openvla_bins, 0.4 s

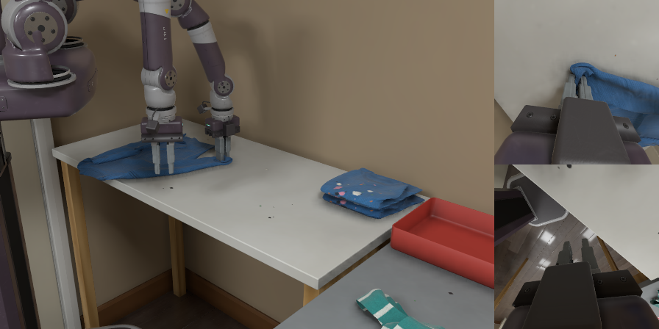R -200 7 1305, -1 93 38, 99 -4 11, 22. L -74 -26 1645, -1 92 38, -81 22 -54, 10. Base. Camera 624, 0 -92 -38

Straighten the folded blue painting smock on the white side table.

128 128 128 128 128 128 58 128 128 128 128 128 128 7 128 128 128
